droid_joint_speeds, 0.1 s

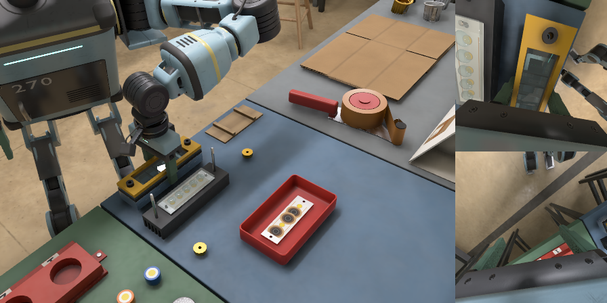R joints 140 47 -85 127 -71 96 -98, 394 -177 157, 0 0 -100, 0 100 0, 110. L joints 134 41 -105 119 -87 79 12, 445 162 26, 0 0 -100, -90 -43 0, 58. Torso joints 297. Base. Camera 1181 37 715, -70 27 -66, 40 91 -5

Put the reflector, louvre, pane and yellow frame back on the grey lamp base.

[0.00, 0.00, 0.00, 0.00, 0.00, 0.00, 0.00, 0.00, 0.17, 0.03, 0.15, 0.00, 0.24, 0.18, -0.04, 0.57, 0.000, 0.000, 0.000, 0.00]
